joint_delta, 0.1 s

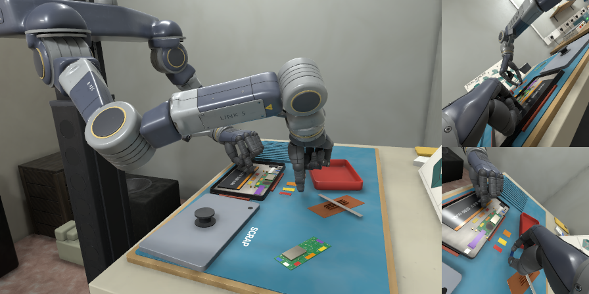R joints 23 67 -53 51 84 -89 -70, 587 -119 884, 0 0 -100, 0 100 0, 5, tips 14 33 124, 17 60 125, 7 45 63, -10 43 56, -22 42 51. L joints 60 37 -118 114 -30 -38 62, 446 -27 865, 55 -32 -77, -63 44 -64, 0, tips 21 -44 80, 17 -49 125, 6 -44 75, -10 -40 66, -22 -39 60. Torso joints 528. Base. Camera 683 -716 1140, -40 87 -28, 91 40 -5

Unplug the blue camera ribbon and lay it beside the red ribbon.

R496495499480494508480495t502515495i501486495m500500501r500499500l501499500 L496498498480505501500500t500500500i505525487m500500500r500500501l500500500 T499 B500500500
